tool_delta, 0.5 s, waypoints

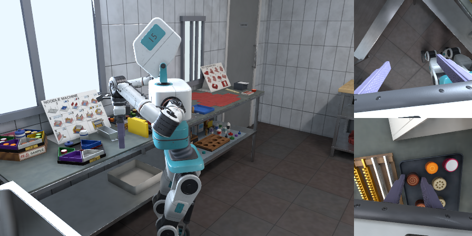R -451 736 2148, 0 100 0, -56 0 83, 44. L -251 520 1227, 0 100 0, -16 0 99, 128. Base. Camera 1626, 0 32 95, 100 0 0

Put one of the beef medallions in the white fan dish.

R500499500500499500493 B500500500
